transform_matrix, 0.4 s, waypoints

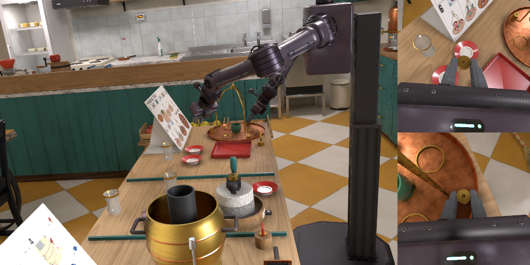R 455 -352 37, 61 -9 -79, -13 -99 1, 22. L 592 154 192, 49 -51 -71, -72 -70 0, 22. Base. Camera 88 1716 651, 29 -91 -30, -96 -28 -10
right matrix: 0.782 -0.135 0.609 0.455 -0.102 -0.991 -0.089 -0.352 0.615 0.007 -0.788 0.037; gripper: 0.022
left matrix: 0.498 -0.715 0.491 0.592 -0.506 -0.699 -0.506 0.154 0.705 0.003 -0.710 0.192; gripper: 0.022
base: 0.000 0.000 0.000

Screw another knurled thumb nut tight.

right matrix: 0.738 -0.349 0.577 0.456 -0.275 -0.937 -0.214 -0.349 0.616 -0.001 -0.788 0.037; gripper: 0.037
left matrix: 0.497 -0.715 0.491 0.593 -0.506 -0.699 -0.506 0.154 0.705 0.003 -0.709 0.192; gripper: 0.013
